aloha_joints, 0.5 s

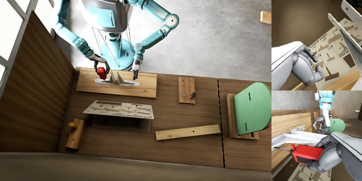R joints 85 0 -71 68 73 -46 -60, 598 162 213, 66 23 -71, -31 95 2, 36, tips 20 20 124, 22 70 126, 4 71 125. L joints 63 76 -84 120 -26 -56 114, 561 371 147, 71 7 -70, -68 -18 -71, 5, tips 18 -33 106, 18 -62 107, 6 -44 74. Torso joints 290. Base. Camera 1030 502 1294, -32 -8 -94, -26 97 1
[1.097, 1.325, -1.466, 2.093, -0.459, -0.983, 1.984, 0.05, 0.018, -0.033, 0.106, 0.018, -0.062, 0.107, 0.006, -0.044, 0.074, 1.488, 0.001, -1.241, 1.191, 1.271, -0.805, -1.046, 0.37, 0.020, 0.020, 0.124, 0.022, 0.070, 0.126, 0.004, 0.071, 0.125, 0.290, 0.000, 0.000, 0.000]

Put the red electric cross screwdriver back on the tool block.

[1.096, 1.326, -1.466, 2.093, -0.460, -0.983, 1.984, 0.06, 0.018, -0.033, 0.106, 0.017, -0.062, 0.107, 0.006, -0.044, 0.074, 1.485, 0.001, -1.223, 1.179, 1.318, -0.808, -1.109, 0.21, 0.021, 0.053, 0.114, 0.020, 0.048, 0.118, 0.004, 0.060, 0.121, 0.290, 0.000, 0.000, 0.000]
